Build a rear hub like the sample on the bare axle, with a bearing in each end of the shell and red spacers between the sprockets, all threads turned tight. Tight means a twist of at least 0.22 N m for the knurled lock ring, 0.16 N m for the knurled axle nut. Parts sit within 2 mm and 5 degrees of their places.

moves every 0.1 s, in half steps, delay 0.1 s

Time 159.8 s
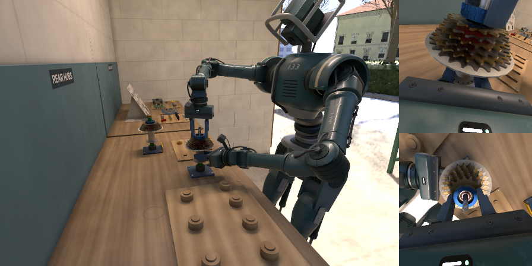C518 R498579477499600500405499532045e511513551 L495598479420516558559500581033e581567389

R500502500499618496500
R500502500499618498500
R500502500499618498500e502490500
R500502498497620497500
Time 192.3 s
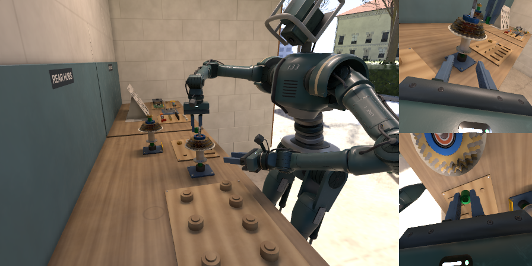C518 R495579499499600500400499491020e513514572 L525593458420516558559500581047e613554372

R513440417498512500500
R510448426498508500500
R508462442500506500500
R505484464500506500500
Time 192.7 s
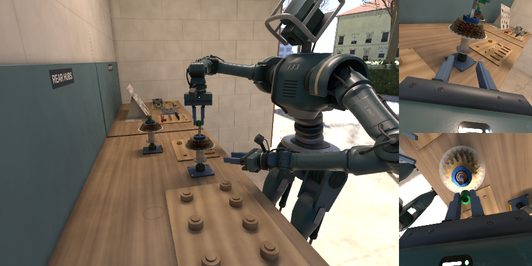C518 R498568484500600500400500498020e511509557 L525592458420516558559500581047e613554372

R502504482
R500508494 L500500500
hold
hold
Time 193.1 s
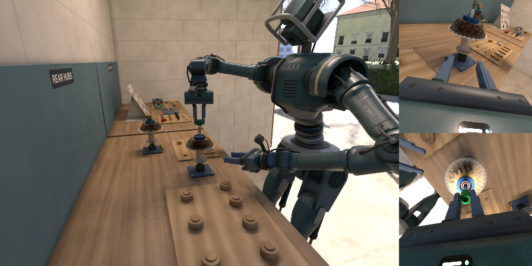C518 R498565477500600500400500502020e511509551 L525592458420516558559500581047e613554372

hold
R500508500
R500516500
R500520500e499504498
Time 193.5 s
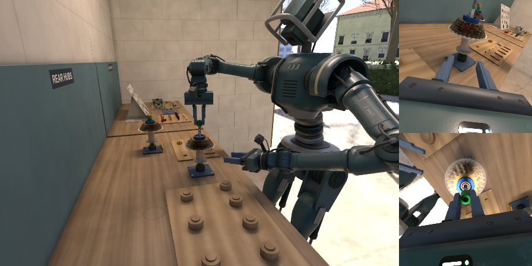C518 R498566477500600500400500502020e511509551 L525592458420516558559500581047e613554372

R500522500e500502502
R500524500
R500526500
R500528500
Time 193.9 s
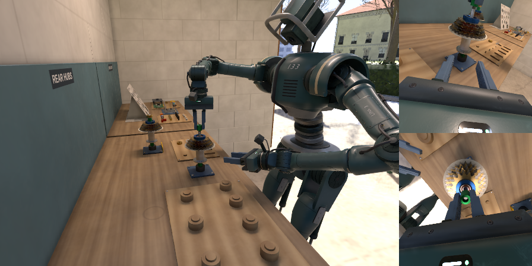C518 R498570477500600500400500501019e511511551 L525592458420516558559500581047e613554372

R500528500
R500524500
R500520500
R500512500
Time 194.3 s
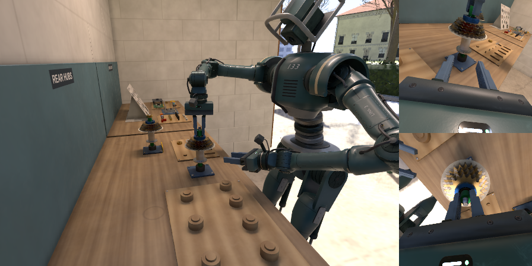C518 R498576477500600500400500501019e511513551 L525593458420516558559500581047e613554372

R500504500
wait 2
R500502500500500500510
R500502500500500500509
hold
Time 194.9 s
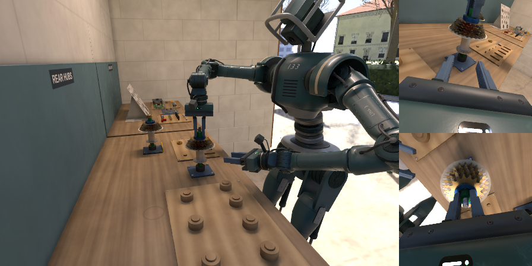C518 R498577477500600500400500501020e511514551 L525592458420516558559500581047e613554372

hold
R500488500
R500468500
R499454506500502498500
